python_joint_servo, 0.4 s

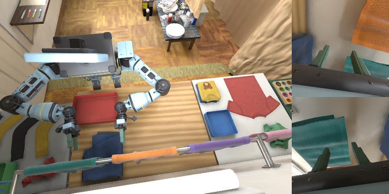R joints 128 38 -104 120 -10 -72 13, 634 -99 1024, 98 20 8, 8 1 -100, 56. L joints 119 44 -100 122 -8 -78 9, 633 167 971, 100 -2 -4, 4 0 100, 56. Torso joints 320. Base. Camera 773 268 1835, -43 8 -90, 15 99 2
right.servo_j([2.231, 0.663, -1.814, 2.096, -0.183, -1.252, 0.229])
right.gripper.move(0.056)
left.servo_j([2.080, 0.768, -1.737, 2.129, -0.145, -1.353, 0.150])
left.gripper.move(0.056)
torso.move(0.320)
base.move(0.000, 0.000, 0.000)

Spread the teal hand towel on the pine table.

right.servo_j([2.147, 0.628, -1.834, 2.021, -0.399, -1.342, 0.285])
left.servo_j([2.021, 0.646, -1.744, 2.021, -0.373, -1.412, 0.205])
